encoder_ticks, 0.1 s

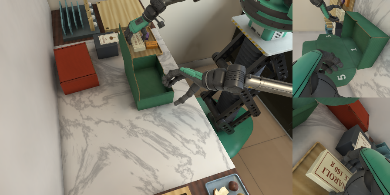R joints 22 39 -28 105 18 -74 27, 517 -259 59, 0 -19 -98, 100 3 0, 57, tips 16 12 125, 21 84 126, 4 84 125, -13 83 122, -27 87 109. L joints 33 71 -39 113 94 -37 -83, 511 224 188, 71 -3 -71, 2 100 -1, 68, tips 15 -5 125, 21 -88 125, 4 -88 125, -13 -89 122, -28 -90 109. Torso joints 356. Base. Camera 743 661 779, -18 -59 -79, -96 29 0
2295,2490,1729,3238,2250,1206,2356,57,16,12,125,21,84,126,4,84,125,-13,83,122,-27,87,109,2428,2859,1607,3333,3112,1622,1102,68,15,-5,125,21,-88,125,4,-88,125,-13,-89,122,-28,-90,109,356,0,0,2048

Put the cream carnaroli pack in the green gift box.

2330,2506,1731,3275,2298,1165,2329,43,16,23,124,21,77,126,4,80,125,-13,82,122,-27,87,109,2427,2859,1607,3333,3112,1622,1102,67,15,-5,124,21,-88,125,4,-88,125,-13,-88,122,-28,-90,109,356,0,0,2048
